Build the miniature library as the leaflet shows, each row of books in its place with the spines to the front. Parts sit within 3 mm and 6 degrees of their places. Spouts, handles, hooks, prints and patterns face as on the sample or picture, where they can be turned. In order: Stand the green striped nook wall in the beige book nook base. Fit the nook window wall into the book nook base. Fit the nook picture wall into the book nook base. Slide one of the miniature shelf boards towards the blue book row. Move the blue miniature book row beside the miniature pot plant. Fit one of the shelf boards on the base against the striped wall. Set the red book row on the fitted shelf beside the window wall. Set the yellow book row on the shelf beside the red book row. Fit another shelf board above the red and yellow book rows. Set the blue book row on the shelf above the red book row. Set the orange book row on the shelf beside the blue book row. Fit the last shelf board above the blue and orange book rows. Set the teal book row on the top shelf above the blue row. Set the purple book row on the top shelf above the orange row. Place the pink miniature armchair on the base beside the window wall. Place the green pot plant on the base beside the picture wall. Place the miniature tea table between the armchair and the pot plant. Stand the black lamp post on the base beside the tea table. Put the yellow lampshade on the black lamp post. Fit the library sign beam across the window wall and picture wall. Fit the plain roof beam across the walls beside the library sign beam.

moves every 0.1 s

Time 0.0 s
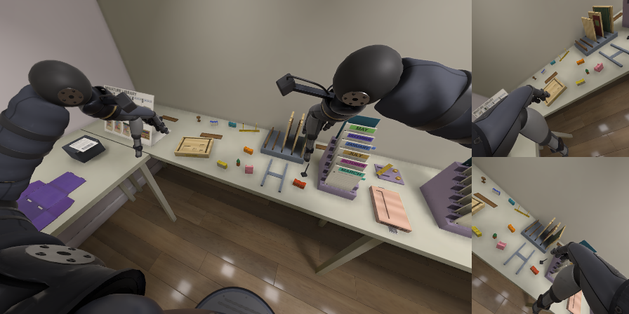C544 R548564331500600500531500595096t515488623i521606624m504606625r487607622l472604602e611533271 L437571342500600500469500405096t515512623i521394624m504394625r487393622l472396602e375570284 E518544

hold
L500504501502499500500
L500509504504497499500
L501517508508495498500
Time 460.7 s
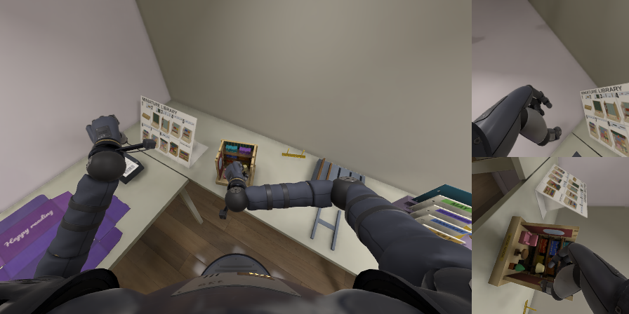C552 R507643339554564555430497572016t515525624i515569625m507543574r490540566l479538559e577600295 L400591349465571562535571439028t514482624i515424626m506456574r490460566l479461560e394615241 E500552

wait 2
Rt500499501i500501501m499500502
Rt500491502i500510502m499501512r500499505l501500502
Rt500478502i500523502m498510532r499502527l502497512
Rt500470499i503526499m498538546r496528550l499510539
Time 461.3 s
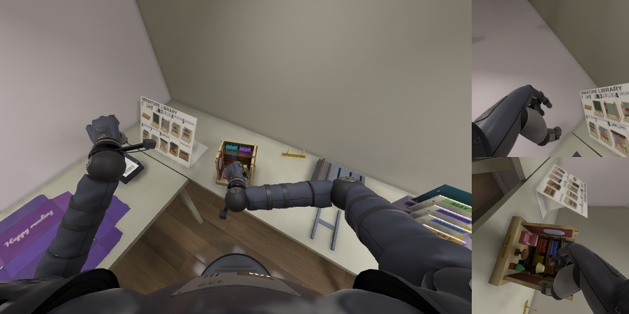C552 R507643339554564555430497572033t515515626i515582628m506544589r490538575l480537563e577600295 L400591349465571562535571439028t514482624i515424626m506456574r490460566l479461560e394615241 E500552

Rt500473497i503522497m497559537r496561548l494543546
Rt500483497i506513497m500551517r498559526l491563529
Rm501525501r501534505l494550505
Rm501509499r501515498l499526493
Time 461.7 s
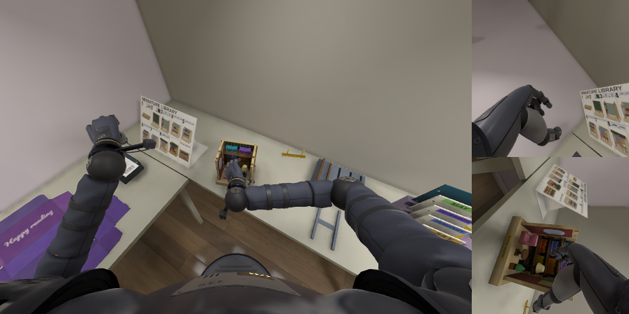C552 R507643339554564555430497572096t515489623i520604625m504603626r487599623l472594607e577600295 L400591349465571562535571439028t514482624i515424626m506456574r490460566l479461560e394615241 E500552

Rr500508499l500510495
Rr500505499
hold
hold
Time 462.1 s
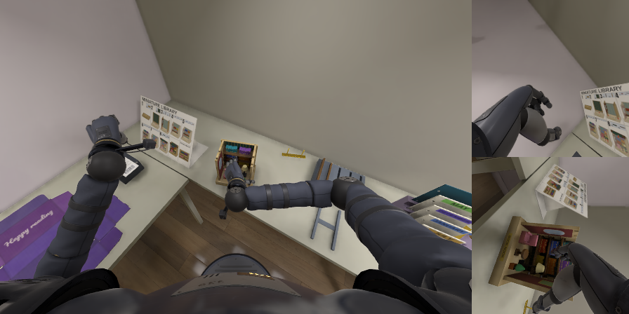C552 R507643339554564555430497572096t515488623i521605624m504606625r487607622l472604602e577600295 L400591349465571562535571439028t514482624i515424626m506456574r490460566l479461560e394615241 E500552

R502490500499499501500t500513501i500492501m500492500r500492500l501493504e505493504
R506478500498498502500t500517502i500488501m500488500r500488500l501491505e512487506
R513465502496497505500t500515501i500487500m500488500r500488500l500491504e524480506
R521457504493496507500t500512500i500489500m500488500r500488500l500490504
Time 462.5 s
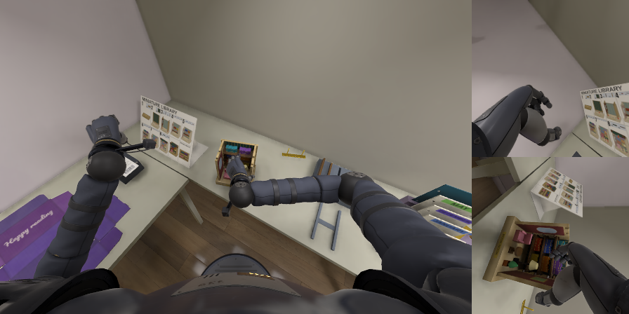C552 R509635339550567554429497570076t515503625i521593625m504595625r487595622l473595607e583595297 L400591349465571562535571439028t514482624i515424626m506456574r490460566l479461560e394615241 E500552

R532457506491494508500t500511500i500488500m500488500r500488500l500488502
R542465507490493508500t500512500i500488500m500488500r500488500l500488501
R551477507490494508500t500511500i500489500m500488500r500488500l500491499
R555489507490494508500t500509500i500488500m500488500r500488500l500491499e561464464
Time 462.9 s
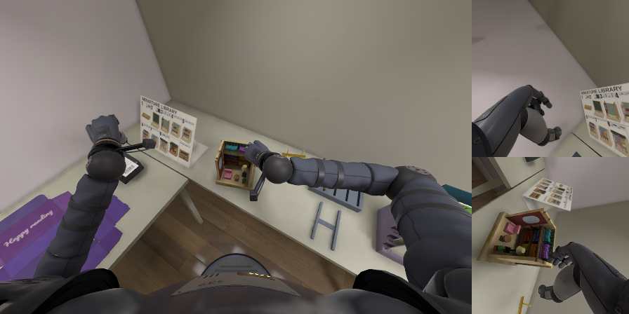C552 R526620342537580548423498564047t515517625i521578625m504580625r487580622l473579610e606582290 L400591349465571562535571439028t514482624i515424626m506456574r490460566l479461560e394615241 E500552

R556501508489494508500t500509500i500488500m500488500r500488500l500490500
R556508509489494507500t500508500i500494500m500495500r500495500l500495500
R555514508489494507500t500504500i500496500m500495500r500495500l500496500
R553517508489494507500t500501499m500498499
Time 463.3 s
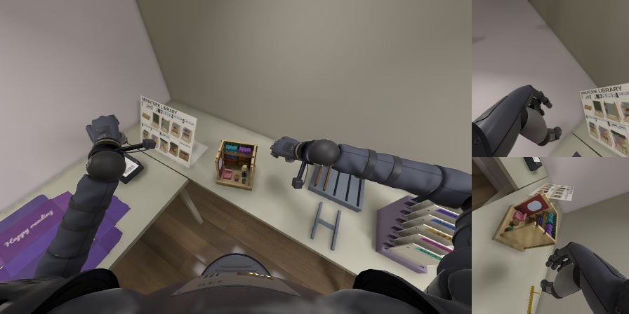C552 R549623345524590537417499556028t515526625i521568626m504569626r487570622l473571609e626569273 L400591349465570562535571439028t514482624i515424626m506456574r490460566l479461560e394615241 E500552

R552519508489494507500t500504498i500495499m500497499
R551520508489494507500t500502500i500498500m500499500
R550521509489494506500t500505499i500498499m500499500
R550523509489494506500e501505495
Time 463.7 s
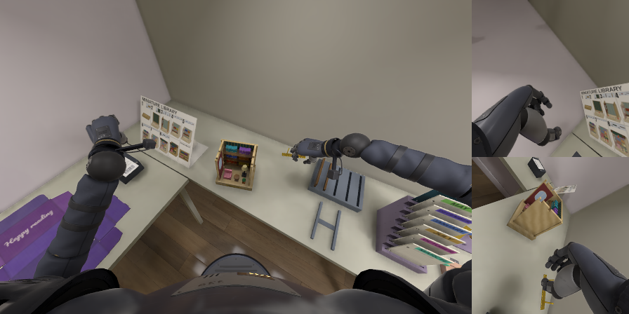C552 R571632348512597523413499549022t515529624i521564625m504567625r487567622l473569609e631563265 L400591349465570562535571439028t514482624i515424626m506456574r490460566l479461560e394615241 E500552

R550525509488493506500t500498500i500502500
R549526509488493506500
R546527512489493505500
R544530512490494504500t500499501
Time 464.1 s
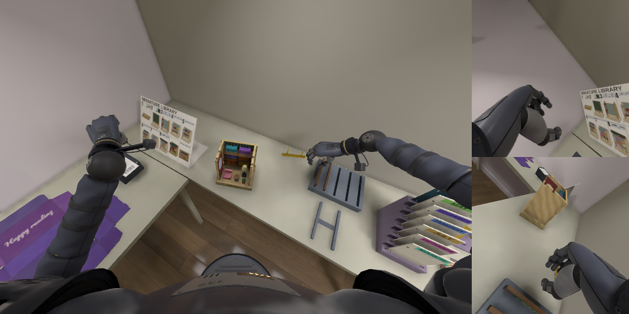C552 R592644351502600507409499541024t515528624i521566625m504567625r487567622l473569609e628569269 L400591349465570562535571439028t514482624i515424626m506456574r490460566l479461560e394615241 E500552

R537529511494496503500
R529526510497499501500
R518518507
R510510503500500499500
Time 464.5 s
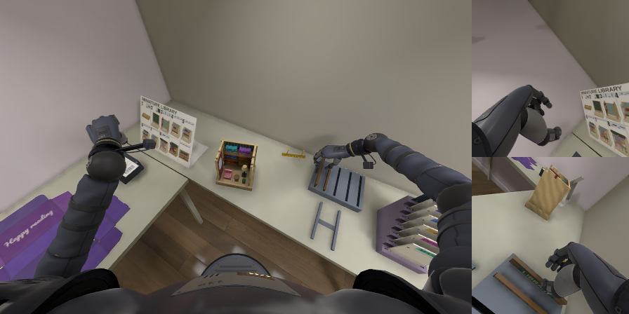C552 R604654355498600500407498538024t515527625i521566625m504567625r487567622l473569609e620577277 L400591349465571562535571439028t514482624i515424626m506456574r490460566l479461560e394615241 E500552

R505504501
hold
hold
R501506500500500499500
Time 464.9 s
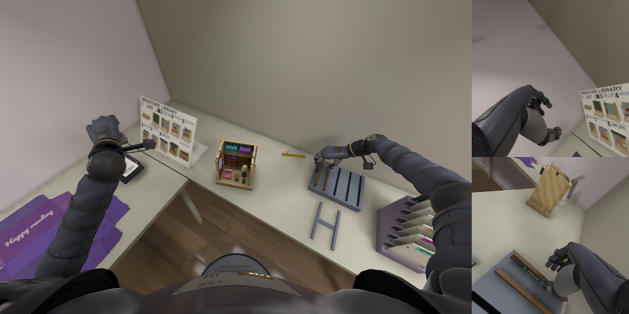C552 R606655355499600501407499538024t515528625i521566625m504567625r487567622l473569609e619578278 L400591349465571562535571439028t514482624i515424626m506456574r490460566l479461560e394615241 E500552

R501514501
R500519500499500499500
R500520500
R500519500
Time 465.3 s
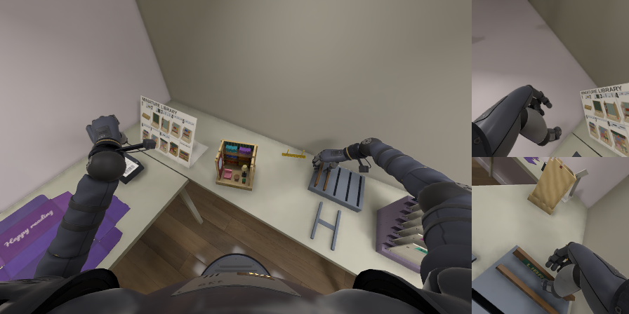C552 R606661355500600500407500538024t515528625i521566625m504567625r487567622l473569609e616581280 L400591349465571562535571439028t514482624i515424626m506456574r490460566l479461560e394615241 E500552

R500515500
R500508500
hold
hold
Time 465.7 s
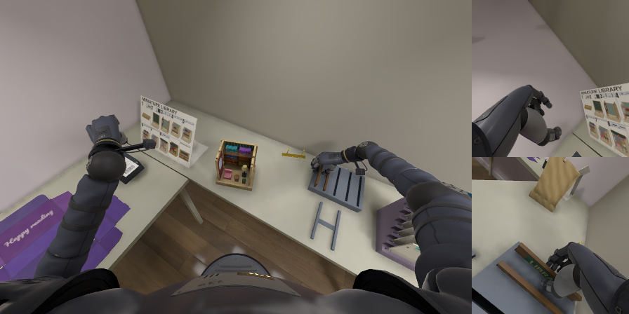C552 R606666356500600500407500538024t515528625i521566625m504567625r487567622l473569609e613584282 L400591349465570562535571439028t514482624i515424626m506456574r490460566l479461560e394615241 E500552

Rt500504500i500497500m500497500r500495500l500496500
Rt500505500i500496500m500496500l500495500
Rt500506500r500494500l500495500
Rt500506499i500496500m500496500r500494500l500495500
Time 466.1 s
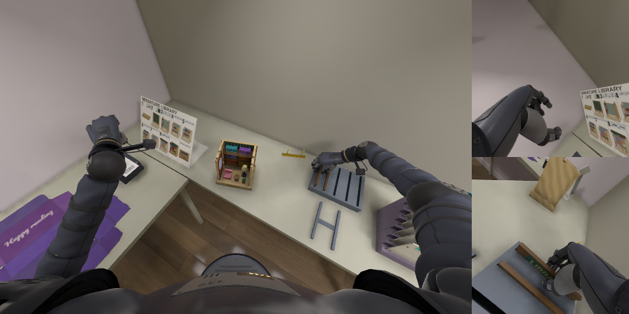C552 R606666356501600500407501538017t515531625i521562625m504563625r487561622l472564609e613584282 L400591349465570562535571439028t514482624i515424626m506456574r490460566l479461560e394615241 E500552

Rt500507499i500496500m500496500r500494500l500495500
Ri500496500m500496500r500494500l500495500
Rt500505500i500496500m500496500r500494500l500495500
Rt500504500i500496500m500496500r500495500l500495500
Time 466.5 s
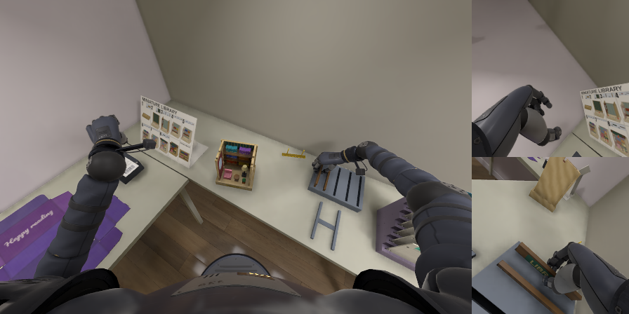C552 R606666356501600500407501538008t515535625i521558625m504558625r487554622l472558609e613584282 L400591349465571562535571439028t514482624i515424626m506456574r490460566l479461560e394615241 E500552

Rt500503500i500495500m500496500l500495500
Rt500500499i500501500m500496501
Ri500501499m500496500
Rt500503499i500498499m499500500l500498500
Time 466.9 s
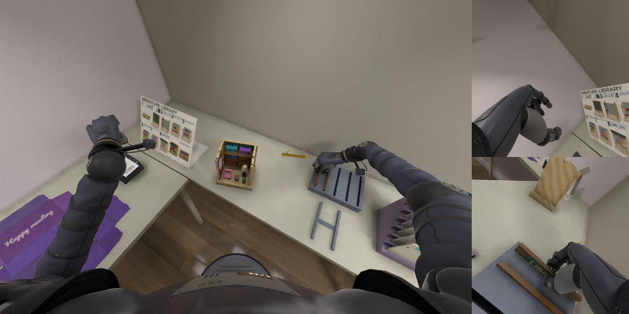C552 R606666356500600500407500538007t515534624i521557625m504554626r487552622l472553609e613584282 L400591349465571562535571439028t514482624i515424626m506456574r490460566l479461560e394615241 E500552

Rt500510498i500494499m500500499r500498499
Rt501515496i499492498m500499499
Rt501518494i499491497m500497498r500497499
Rt501516495
Rr501497499
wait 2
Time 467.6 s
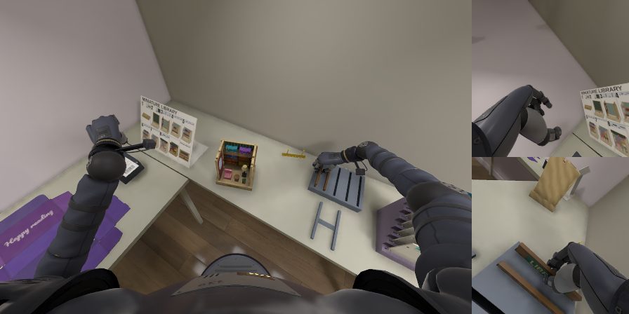C552 R606666356500600500407500538004t515536625i521556625m504554625r487551622l472552609e613584282 L400591349465571562535571439028t514482624i515424626m506456574r490460566l479461560e394615241 E500552

R500492500e507491497
R497482500500501500500
R486472498499506500500
R472468495498511499500
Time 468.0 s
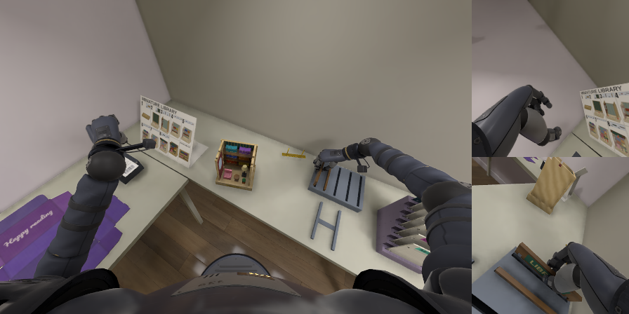C552 R603660355501600499409501541004t515536625i521556626m504554625r488551622l472552609e619578278 L400591349465571562535571439028t514482624i515424626m506456574r490460566l479461560e394615241 E500552

R463467493498514499500
R458468493498515500500
R456469494497515501500
R457470494497515501500
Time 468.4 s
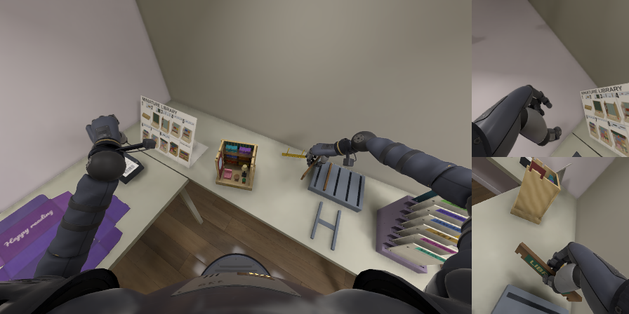C552 R587646353501600496419504559004t515536625i521556626m504554625r488551622l472552609e626569272 L400591349465570562535571439028t514482624i515424626m506456574r490460566l479461560e394615241 E500552

R457470493497516501500e505481500
R456470492496516501500
R456470493496516501500
R456472493497516501500
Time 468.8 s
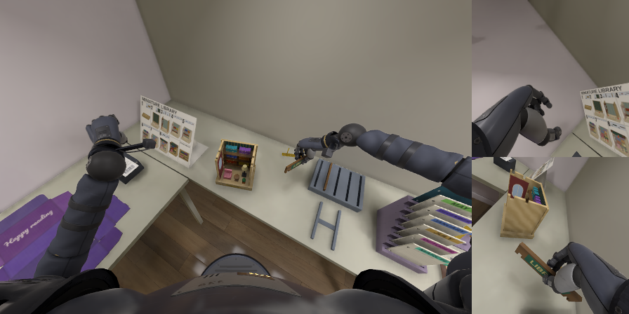C552 R568633350499600491435506576004t515536625i521556626m504554625r488551622l472552609e627562273 L400591349465570562535571439028t514482624i515424626m506456574r490460566l479461560e394615241 E500552

R456473493497516501500
R455474494497515501500
R454476494497516501500
R452479494496516501500
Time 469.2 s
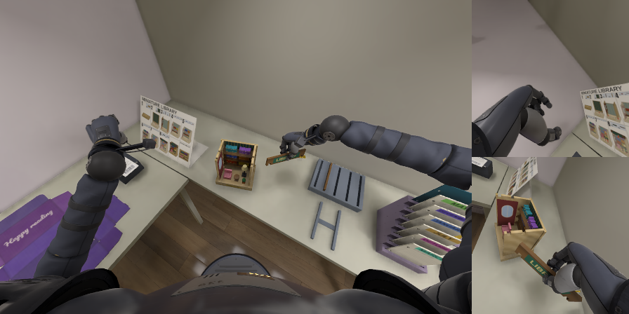C552 R548622346496599488454509588004t515536625i521556626m504554625r488551622l472552609e623561280 L400591349465570562535571439028t514482624i515424626m506456574r490460566l479461560e394615241 E500552

R451483496497516501500e476499531
R450487497497516501500e472499533
R449492497497516502500
R448496497497516502500t500515495i499490496
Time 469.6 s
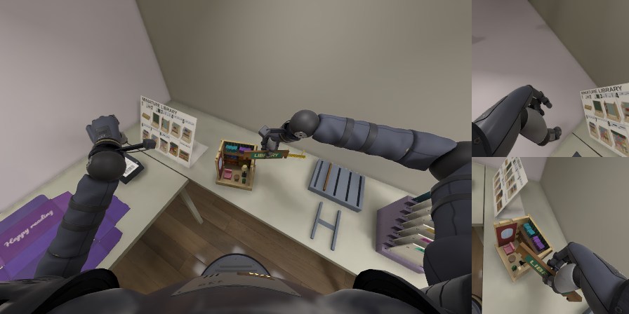C552 R527616345491598485475512596004t515536625i521556626m504554625r488551622l472552609e611562294 L400591349465571562535571439028t514482624i515424626m506456574r490460566l479461560e394615241 E500552

R448500498498515502500
R450502499498515502500
R458503500498513502500e460506522
R467503500499510501500e468503516
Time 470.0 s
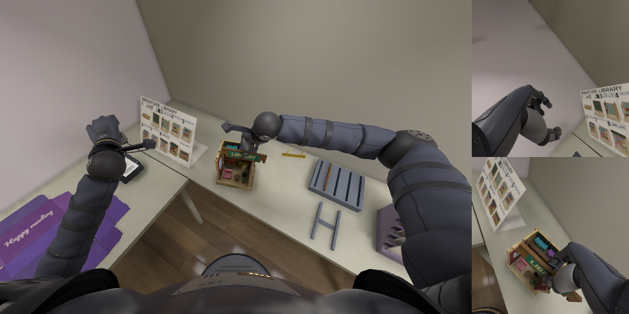C552 R506617344485598484496515599004t515536625i520556625m504554625r488551622l472552609e593566306 L400591349465571562535571439028t514482624i515424626m506456574r490460566l479461560e394615241 E500552

R479503500500506501500
R489502500500503501500
R497501500
hold
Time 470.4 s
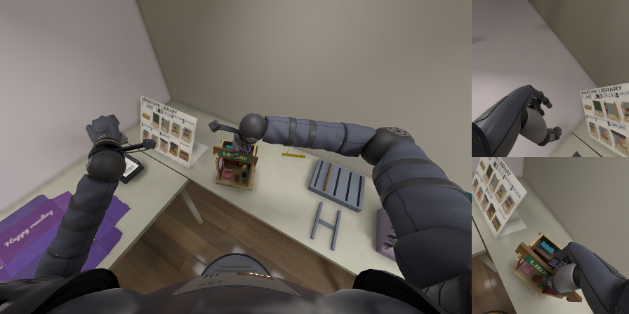C552 R499618345483597485502516599004t515536625i520556625m504554625r488551622l472552609e587567308 L400591349465571562535571439028t514482624i515424626m506456574r490460566l479461560e394615241 E500552

R500500499500500500500
hold
hold
R500503499
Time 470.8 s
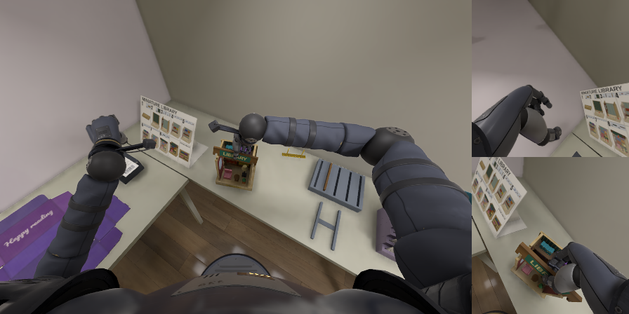C552 R499618344483597485502516599004t515536625i520556625m504554625r488551622l472552609e587567308 L400591349465571562535571439028t514482624i515424626m506456574r490460566l479461560e394615241 E500552

R501506499501499501500
R501507499
R501505500
R499502500
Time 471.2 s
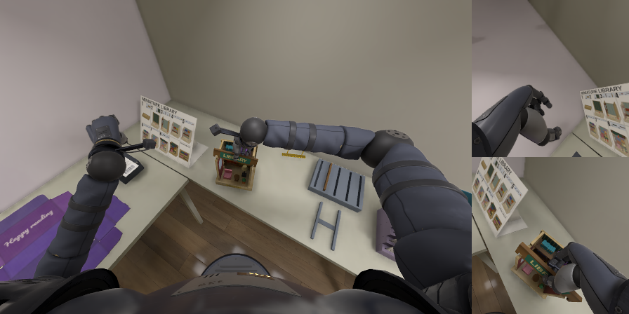C552 R499620344482597486501515599004t515536625i520556625m504554625r488551622l472552609e587568308 L400591349465571562535571439028t514482624i515424626m506456574r490460566l479461560e394615241 E500552

R498501501
R497500501
R497501500
R498502500499500497500
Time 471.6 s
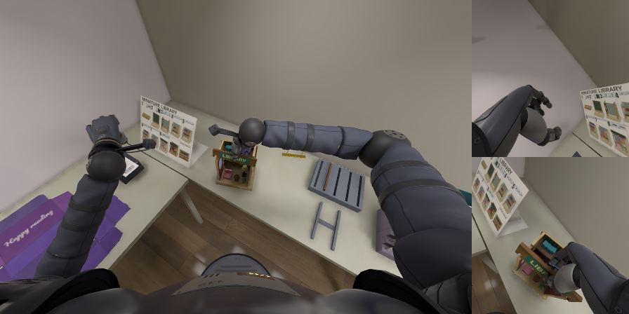C552 R498621344482597486501515599004t515536625i520556625m504554625r488551622l472552609e586569308 L400591349465571562535571439028t514482624i515424626m506456574r490460566l479461560e394615241 E500552

R498504500499500495500
R497505501499500494500
R497506500499500494500
R499504500499500495500
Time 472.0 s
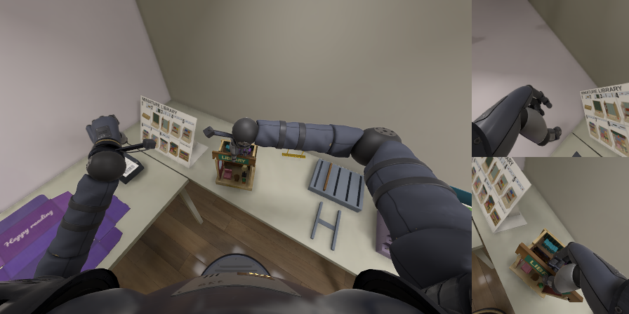C552 R498623345490598484503516599004t515536625i520556625m504554625r488551622l472552609e581568310 L400591349465571562535571439028t514482624i515424626m506456574r490460566l479461560e394615241 E500552

R500502500
R501501500500500499500t500514495i500489496m501498500r500499499
R501502500500500499500
R501501499
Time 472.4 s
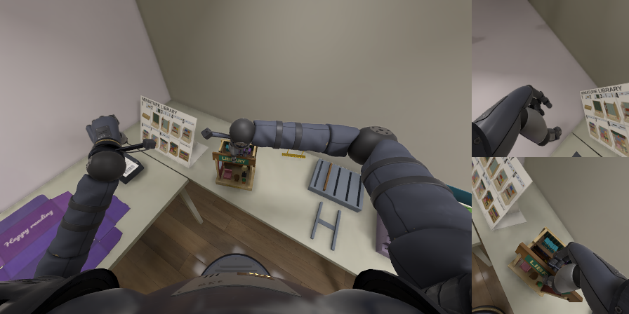C552 R498624345493598483503517599004t515536625i521556626m504554625r487551622l472552609e580568311 L400591349465571562535571439028t514482624i515424626m506456574r490460566l479461560e394615241 E500552

R501501499500500499500
R500502500
R499502501499500499500
hold
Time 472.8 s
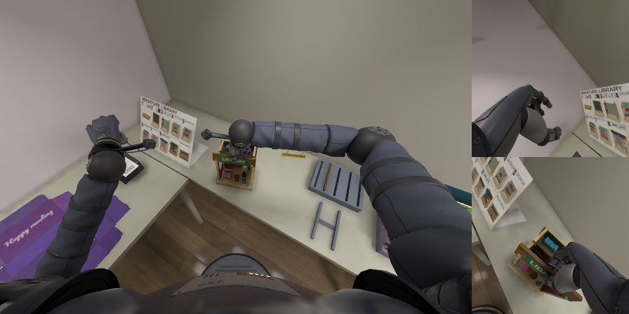C552 R498625345495598483503518598004t515536625i521556625m505554626r487551622l472552609e579568311 L400591349465571562535571439028t514482624i515424626m506456574r490460566l479461560e394615241 E500552

R500500500
hold
hold
R500502499501501500500
R500504500502501499500
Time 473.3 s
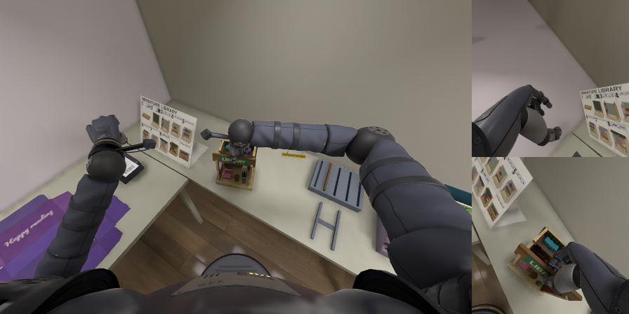C552 R498625345495598483504517598004t515536625i521556625m505554626r487552622l472552609e579569311 L400591349465571562535571439028t514482624i515424626m506456574r490460566l479461560e394615241 E500552

R501504501501501499500
hold
R501501502
R500500503
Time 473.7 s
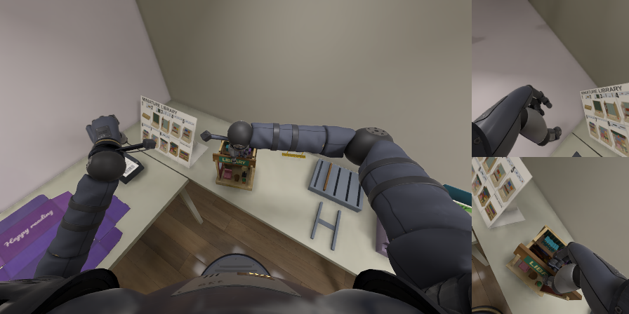C552 R498626345495599484505516599004t515536625i521555625m505554626r487552622l472552609e579569311 L400591349465571562535571439028t514482624i515424626m506456574r490460566l479461560e394615241 E500552

hold
R502500502
R501500502
R500501502501500500500
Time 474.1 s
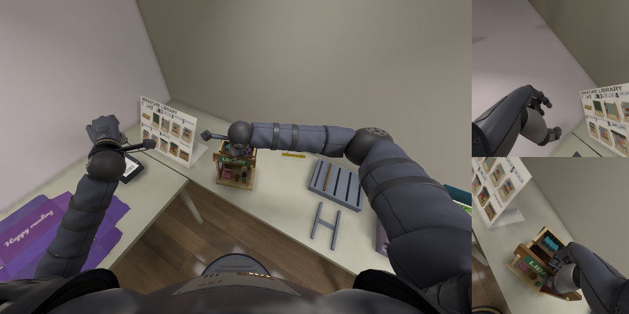C552 R498626345495599484505516599004t515535625i521555625m505554625r487552622l472552609e579569311 L400591349465571562535571439028t514482624i515424626m506456574r490460566l479461560e394615241 E500552

R500501501505500499500
R500501499509500498500e500497501
R500501497511500498500
R500501496511500498500
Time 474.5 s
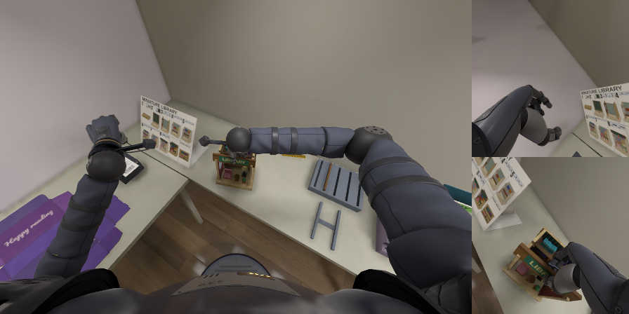C552 R498626345497600494505506600004t515536625i521555625m505554625r487552622l472552609e578569311 L400591349465571562535571439028t514482624i515424626m506456574r490460566l479461560e394615241 E500552

R500501498507500498500
R500500499503500499500
hold
hold
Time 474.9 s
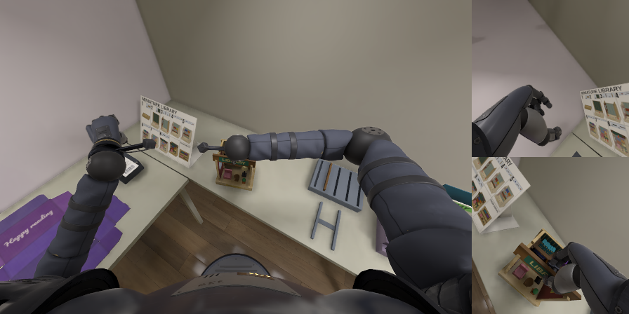C552 R498626345499600501505499600004t515536625i521555625m505554626r487552622l472552609e578569311 L400591349465571562535571439028t514482624i515424626m506456574r490460566l479461560e394615241 E500552

R501500503493501499500
R501500505487502498500
R500499506491502498500
R499500503
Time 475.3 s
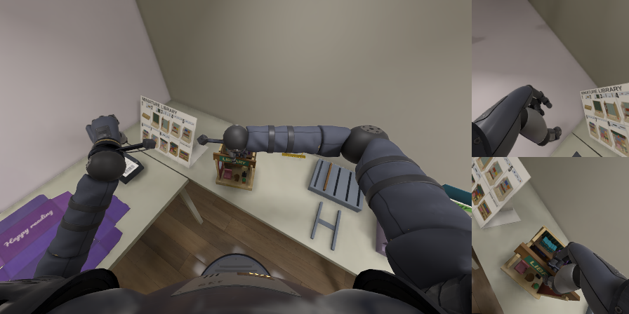C552 R498626345501599489507511599004t515535625i521555625m505554626r487551622l472552609e576568312 L400591349465571562535571439028t514482624i515424626m506456574r490460566l479461560e394615241 E500552

R500500502500500500500m500498498r500499500
R502500502
R501500502
R499501502
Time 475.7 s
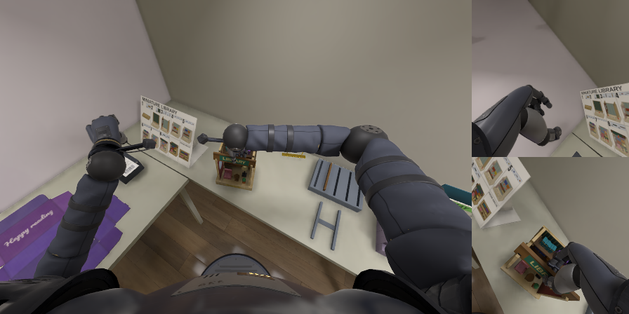C552 R498626346500599489507511599004t515535625i521555625m505554625r487551622l472552609e576568312 L400591349465570562535571439028t514482624i515424626m506456574r490460566l479461560e394615242 E500552

R499501500505500499500
R500500499509500498500
R500501497511500498500
R500501496511500498500
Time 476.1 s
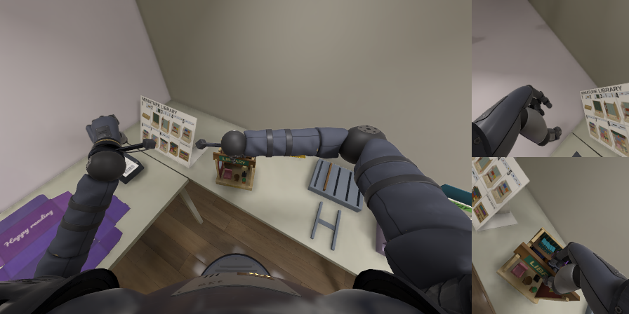C552 R498626346503600499508500600004t514535625i521555625m505554624r487552622l472552609e575569312 L400591349465571562535571439028t514482624i515424626m506456574r490460566l479461560e394615241 E500552

R499500497507500499500
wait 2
Rt501511497i500493497m500499500l501499500
Rt500504499i500497499r500499500l500499500
Rt500499500i500501500m500501500r500501500l500501500
R499500500t500498500i500502500m500502500r500502500l500502500
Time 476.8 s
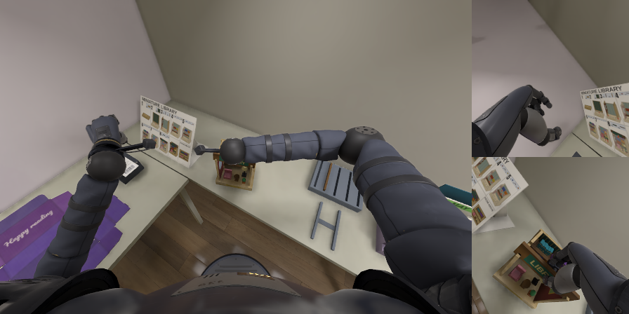C552 R498626345504600506508494600006t514535625i521556626m504555625r487553623l472552610e575569312 L400591349465571562535571439028t514482624i515424626m506456574r490460566l479461560e394615241 E500552

R493499502499499501500t500497500i500503500m500503500r500504500l501503500e495496502
R486498503497499503500t500496500i500504500m500504500r500505500l500505500
R481497505495499504500t500494500i500507500m500508500r501508499l500510500
R480498506494499505500t501496500r501508499l500507500
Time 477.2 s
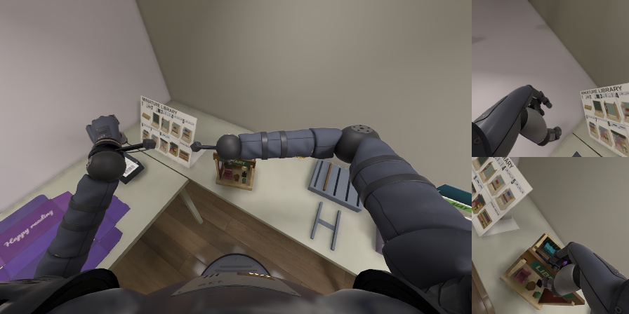C552 R493626346500600501507499600015t514530625i521561626m504560625r487559622l472559610e571569313 L400591349465571562535571439028t514482624i515424626m506456574r490460566l479461560e394615241 E500552

R481498505495499505500r500507499l500507500
R483498504495499504500r500504500l500505500
R487498503496499503500
R492498502498500502500
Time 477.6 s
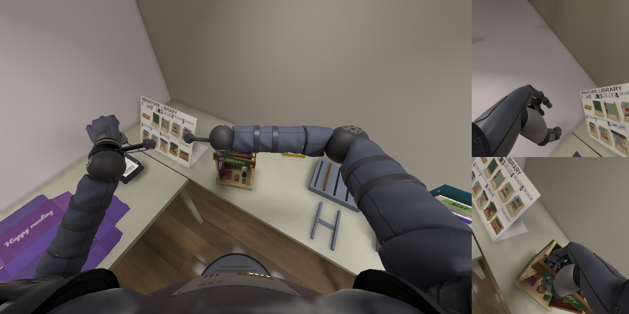C552 R485625348494600494505507600021t515528625i521565626m504565625r488565622l472566610e567570313 L400591349465571562535571439028t514482624i515424626m506456574r490460566l479461560e394615241 E500552

Rt500501500
R499500500500500501500
hold
hold
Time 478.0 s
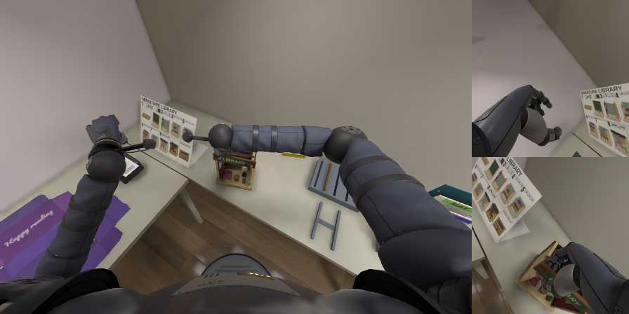C552 R484625348493599493505507600021t515529625i521565626m504565625r488565622l472567610e566570313 L400591349465571562535571439028t514482624i515424626m506456574r490460566l479461560e394615241 E500552

Rt500505500i500495500m500496500r500496500l500495500
Rt500506500i500494500m500495500r500495500l500494500
Ri500494500r500495500l500494500
Rt500505500i500494500m500495500r500495500l500494500
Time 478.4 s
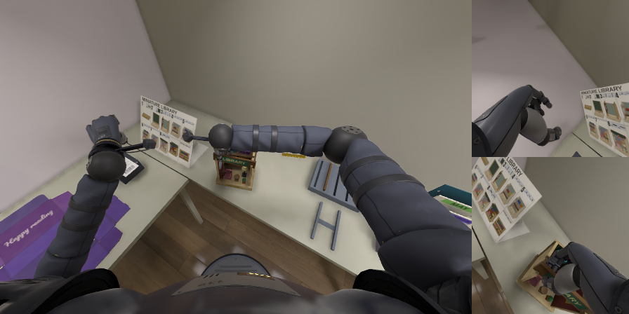C552 R484625348493599493505507600011t515534625i521560626m504560625r488561622l472561610e567570313 L400591349465571562535571439028t514482624i515424626m506456574r490460566l479461560e394615241 E500552

Rt500505500i500494500m500495500r500495500l500494500
Rt500505500i500499499m500495500r500495500l500494500
Rt500500499m500495500r500495500l500495499
Rt500502499i500498499m499500500r500494500
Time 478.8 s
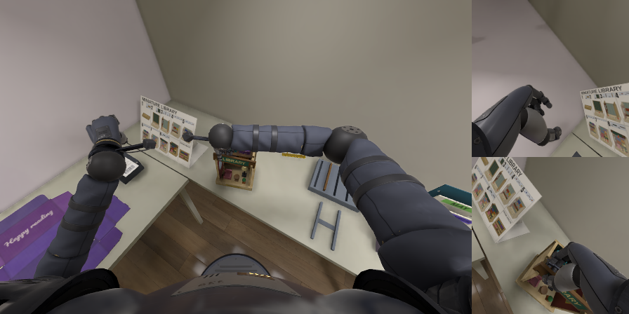C552 R484625348493599493505507600006t515536625i521559626m504556626r488555622l472554609e566570313 L400591349465571562535571439028t514482624i515424626m506456574r490460566l479461560e394615241 E500552

R500500500t500508498i499492499m500499499r500495500l500497500
Rt501514496i499490498m500498498
Rt501518494i499489497m500496498r500497499
Rr501496498
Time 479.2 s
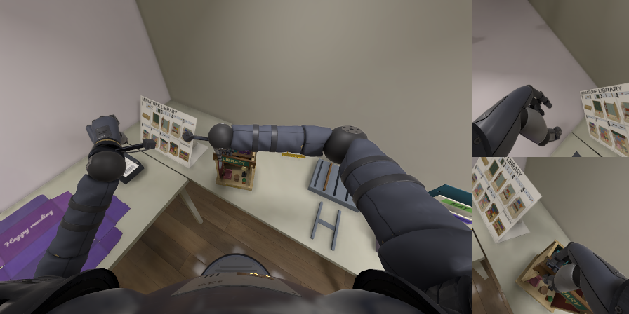C552 R484625348493599493505507600004t515537625i521557626m504555625r487552623l472551609e566570313 L400591349465571562535571439028t514482624i515424626m506456574r490460566l479461560e394615241 E500552

hold
hold
hold
R500499500
R500499499
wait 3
R500500499
R500501500
hold
R501501500
